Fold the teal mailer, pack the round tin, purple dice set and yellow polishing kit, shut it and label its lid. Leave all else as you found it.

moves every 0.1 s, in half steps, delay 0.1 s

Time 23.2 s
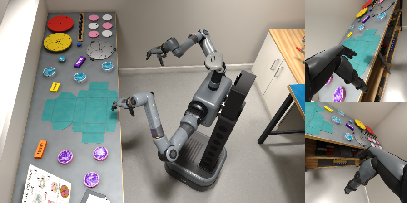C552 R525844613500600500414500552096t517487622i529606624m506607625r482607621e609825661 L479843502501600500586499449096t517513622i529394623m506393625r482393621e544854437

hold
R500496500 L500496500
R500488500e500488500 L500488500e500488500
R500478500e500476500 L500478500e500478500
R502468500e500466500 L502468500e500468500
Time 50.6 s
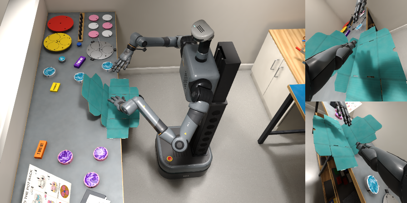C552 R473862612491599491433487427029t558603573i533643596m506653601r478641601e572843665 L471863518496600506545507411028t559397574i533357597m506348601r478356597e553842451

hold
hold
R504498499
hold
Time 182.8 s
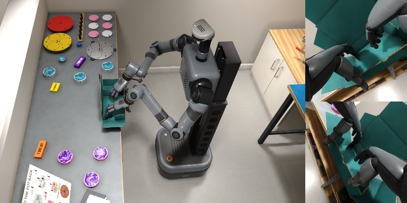C552 R469867549496600499423496437062t517508624i527585624m506586624r484586621e529842643 L471869519502600500600498508096t520510623i532371607m506372610r480371605e561863480

hold
Lt500501500
hold
Rt500502500 Lt500498501
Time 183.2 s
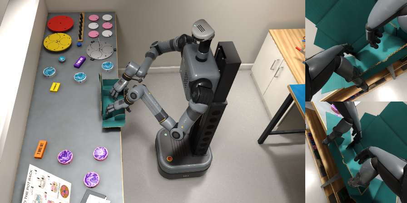C552 R468867549496600499423496437062t517507623i527585624m506586624r484586621e529842643 L471869519502600500600498508096t520512622i532371607m506372610r480371605e561863480

Rt500502501 Lt500495501
Lt500494501
Rt500503501 Lt501494501
Lt501495502
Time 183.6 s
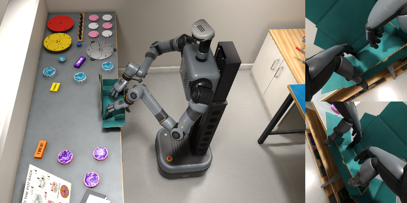C552 R468867549496600499423496437062t517507624i527585624m506586624r484586621e529842643 L471869519502600500600498508096t520507623i532371607m506372610r480371605e561863480

Lt500499501
hold
Lt500496501
Lt501493501
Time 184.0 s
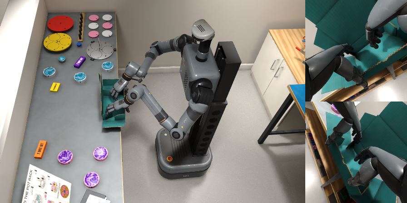C552 R469867549496600499423496437062t517508624i527585624m506586624r484586621e529842643 L471869519502600500600498508096t520505625i532371607m506372610r480371605e561863480

Lt501492501
Lt501496500
Rt500502499 Lt500504499
Lt499507499
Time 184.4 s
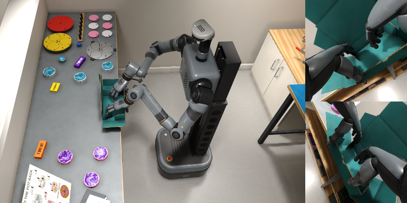C552 R469867549496600499423496437062t517508624i527585624m506586624r484586621e529842643 L471869519502600500600498508096t521497625i532371607m506372610r480371605e561863480

Lt499507499
Lt500502500
Lt499505498
Lt500497500
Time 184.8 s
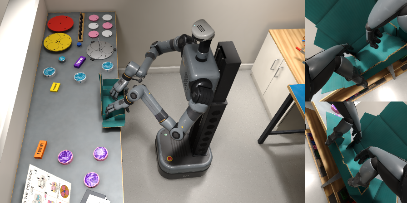C552 R468867549496600499423496437062t517507623i527585624m506586624r484586621e529842643 L471869519502600500600498508096t520505624i532371607m506372610r480371605e561863480

Lt501488502
Lt501491502
Lt501494501
Rt500502500
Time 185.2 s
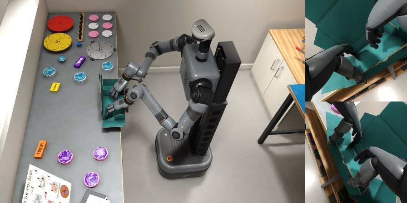C552 R468867549496600499423496437062t517508623i527585624m506586624r484586621e529842643 L471869519502600500600498508096t521496626i532371607m506372610r480371605e561863480

Rt500502501 Lt500501500
Lt500503500
hold
Lt500499500
Lt500496500
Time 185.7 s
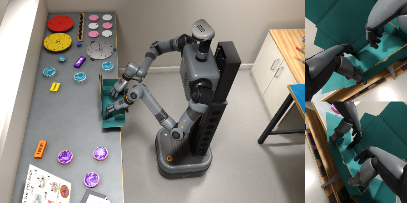C552 R468867549496600499423496437062t517507624i527585624m506586624r484586621e529842643 L471869519502600500600498508096t521494626i532371607m506372610r480371605e561863480

hold
Lt500499500
Lt499509498
Lt499509498
Lt500497501
Lt501494502
Lt501493502
